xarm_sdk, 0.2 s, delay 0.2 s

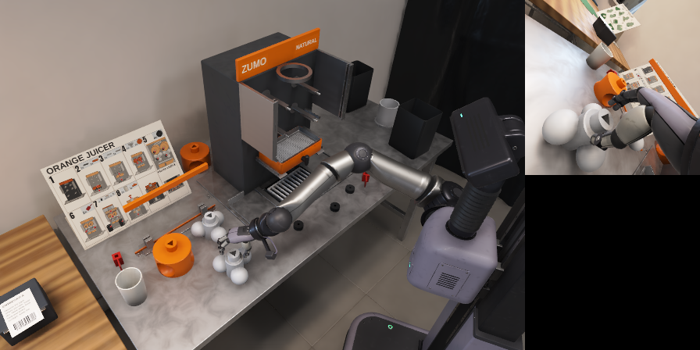R 614 129 824, 20 6 -98, 94 27 21, 56, tips 13 5 104, 20 73 105, 5 74 105, -8 34 56. Base. Camera 267 736 1775, 28 -68 -68, -92 -38 0
arm.set_servo_cartesian([614.4, 129.0, 823.8, 167.9, 0.1, 105.8])
arm.set_gripper_position(590)
arm.move_thumb(12.7, 4.8, 104.3)
arm.move_index(19.8, 73.1, 105.4)
arm.move_middle(5.3, 73.6, 105.0)
arm.move_ring(-8.4, 33.6, 55.7)
base.move(0.0, 0.0, 0.0)

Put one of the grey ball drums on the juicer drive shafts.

arm.set_servo_cartesian([614.1, 129.3, 812.3, 167.8, 0.2, 105.9])
arm.set_gripper_position(577)
arm.move_thumb(12.8, 6.7, 104.2)
arm.move_index(20.5, 72.6, 105.3)
arm.move_middle(5.3, 73.5, 105.1)
arm.move_ring(-8.7, 33.7, 55.8)
base.move(0.0, -0.1, 0.0)
